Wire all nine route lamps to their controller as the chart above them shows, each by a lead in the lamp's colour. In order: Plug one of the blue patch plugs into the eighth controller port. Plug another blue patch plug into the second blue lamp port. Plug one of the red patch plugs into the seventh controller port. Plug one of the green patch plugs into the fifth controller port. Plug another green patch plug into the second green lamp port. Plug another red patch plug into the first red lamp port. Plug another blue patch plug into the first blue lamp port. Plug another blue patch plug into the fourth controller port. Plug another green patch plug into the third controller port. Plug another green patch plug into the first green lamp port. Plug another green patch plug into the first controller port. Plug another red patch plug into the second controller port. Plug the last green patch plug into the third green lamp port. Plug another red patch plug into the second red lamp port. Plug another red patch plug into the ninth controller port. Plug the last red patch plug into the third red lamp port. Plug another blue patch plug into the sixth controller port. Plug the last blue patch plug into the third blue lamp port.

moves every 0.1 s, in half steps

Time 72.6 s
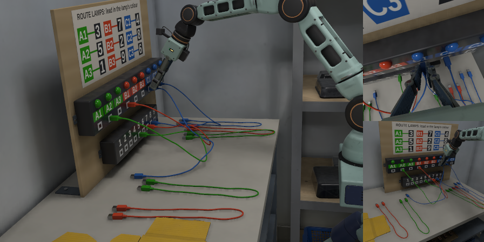C518 R471586626446583516528499596014e582523568

R494500502
R494500502
hold
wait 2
R494500502501500502513
hold
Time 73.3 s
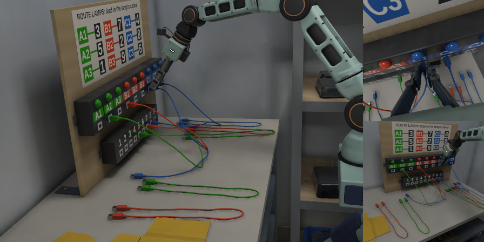C518 R470586626445582517528499596016e583523568

hold
R500500500
R508490497
R517474494
R528458483
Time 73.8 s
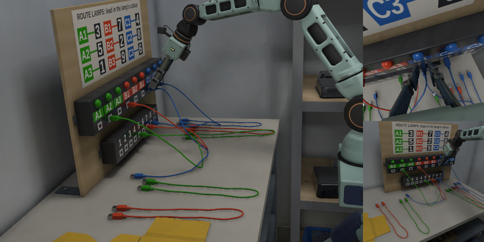C518 R471585626444581517528499596027e585521567

R534454466499500503500
R525468442
R511492415501500502500
R499512398
R498516396501502502500
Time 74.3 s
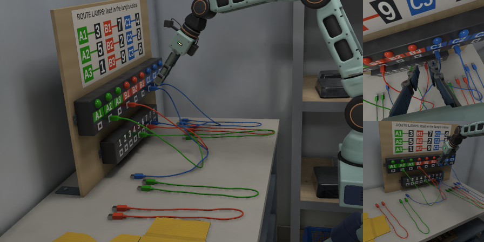C518 R477578607442580517528500596027e595513555

R499514398
R498514396501500502500
R499514398501500502500
R500514396
R498514396501500502500
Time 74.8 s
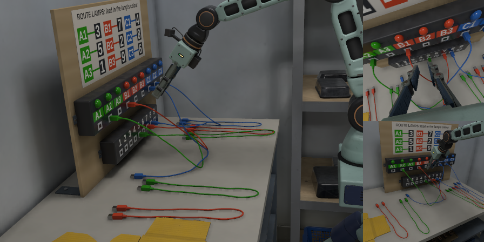C518 R477582579441578518529499596027e601509544

R497516399
R498516396499500503500
R498514396
R500514396501500502500
R498514396
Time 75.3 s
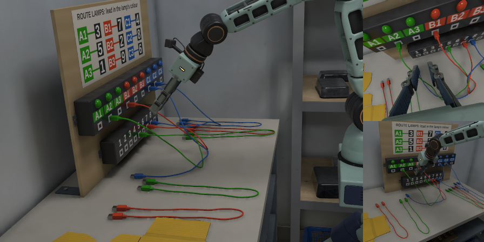C518 R476586553439577519529500596027e604508537

R496522397499502503500
R495532404499502503500
R490552425501500502500
R484578457501500502500
R478596487500500504500
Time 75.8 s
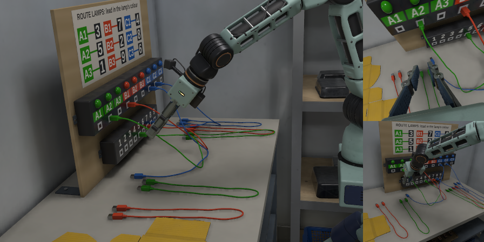C518 R474598528438575521531499595027e596511531

R477600508
R485590529501500502500
R492572548
R497550555
R501530549
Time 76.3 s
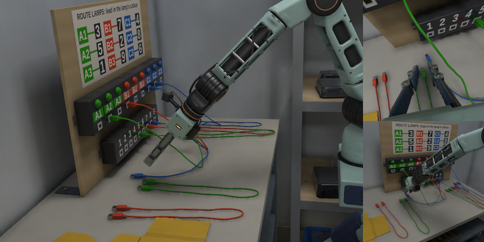C518 R470620536436574521530500595027e585516528

R502516533
R501506515
hold
hold
R485518506
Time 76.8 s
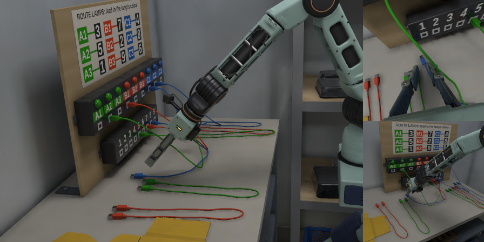C518 R470622541436574521531500595027e584516529

R470536511
R464542511
R468536512
R472530510
R477526508
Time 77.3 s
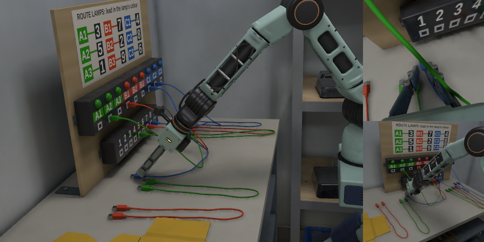C518 R462631543437574521531500595027e573523526

R486514503
hold
hold
hold
R500500500500498500473
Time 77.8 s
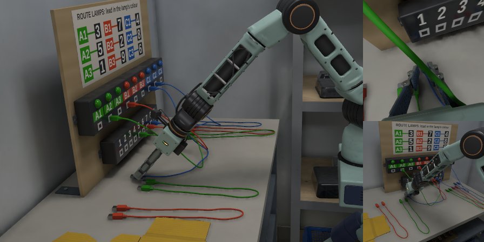C518 R460634544436574521531500595027e571525525

hold
hold
hold
R502498499
R514484497
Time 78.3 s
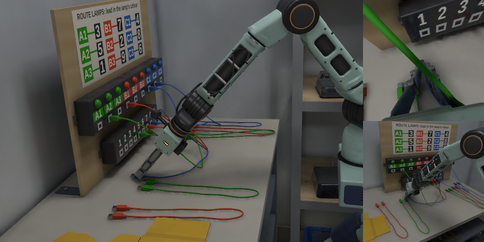C518 R460634544436574520530500595014e571524525

R525466493
R538452488
R548446485
R559438481500500500500
R565430478
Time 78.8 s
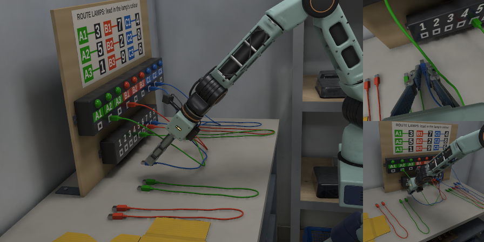C518 R471620540435574520530500596014e586515529

R568428482
R567428492
R562432518
R552440549499498498500
R534460575
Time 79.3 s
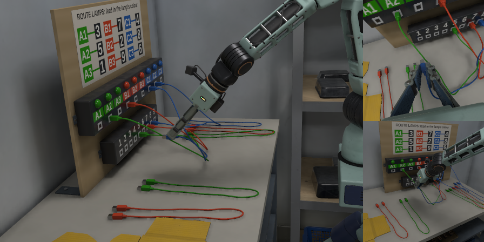C518 R487603541435574520529500596014e610507535

R514482591
R486514588
R462540578
R450560561
R443566553503498501500
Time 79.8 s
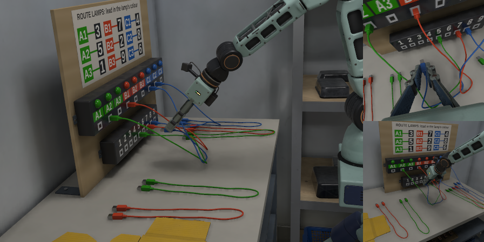C518 R483607564436574519529500596014e602509539

R440558556
R442546562
R450528555
R457514546
R464506530
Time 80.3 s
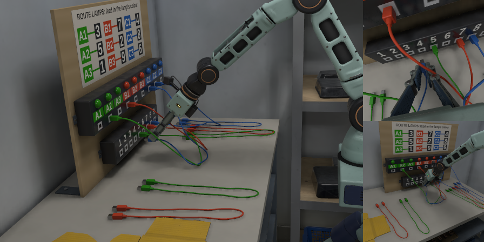C518 R470618578436574519528500596014e585516549

R468504518
R481500507
R494498502
hold
hold
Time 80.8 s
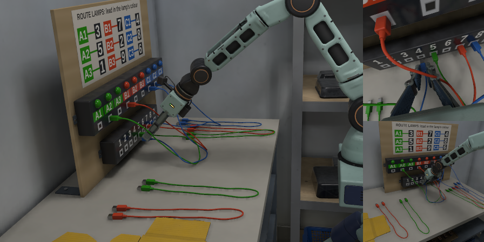C518 R465618582435574519528499596014e582518552

hold
hold
R490500502
R482500504
R479502506
R479500506498502501500
